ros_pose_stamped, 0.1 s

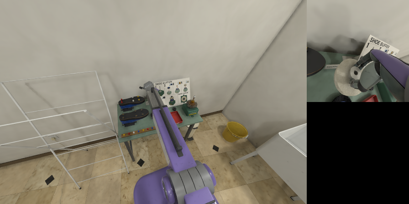R 781 -107 191, -1 -1 -100, 74 -68 0, 33, tips 15 18 122, 24 67 123, 6 66 123, -8 29 64, -17 31 57. Base. Camera 34 144 881, 67 -23 -70, -33 -95 0
pose: {position: {x: 0.7806, y: -0.1069, z: 0.1914}, orientation: {x: 0.916, y: 0.401, z: -0.004, w: 0.002}}
gripper: {position: 0.0332}
thumb: {thumb_x: 0.0153, thumb_y: 0.0184, thumb_z: 0.1220}
index: {index_x: 0.0236, index_y: 0.0671, index_z: 0.1231}
middle: {middle_x: 0.0060, middle_y: 0.0660, middle_z: 0.1228}
ring: {ring_x: -0.0077, ring_y: 0.0294, ring_z: 0.0645}
little: {little_x: -0.0170, little_y: 0.0306, little_z: 0.0570}
base: {forward: 0.0000, left: 0.0000, turn_left: 0.000}

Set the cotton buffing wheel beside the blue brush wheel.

pose: {position: {x: 0.7873, y: -0.0922, z: 0.1329}, orientation: {x: 0.914, y: 0.406, z: -0.002, w: -0.001}}
gripper: {position: 0.0180}
thumb: {thumb_x: 0.0159, thumb_y: 0.0264, thumb_z: 0.1206}
index: {index_x: 0.0232, index_y: 0.0627, index_z: 0.1223}
middle: {middle_x: 0.0060, middle_y: 0.0625, middle_z: 0.1215}
ring: {ring_x: -0.0080, ring_y: 0.0295, ring_z: 0.0632}
little: {little_x: -0.0160, little_y: 0.0306, little_z: 0.0590}
base: {forward: -0.0001, left: 0.0000, turn_left: 0.000}
